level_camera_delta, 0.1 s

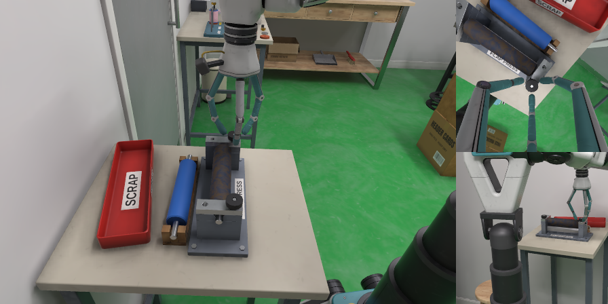R 28 357 542, 0 100 0, -7 0 100, 40, tips 0 -27 200, 23 13 199, -23 13 199. Camera 468, 2 60 80, 100 -3 0

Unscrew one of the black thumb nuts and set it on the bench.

R500500500500498501495t500505500i496498500m504498500
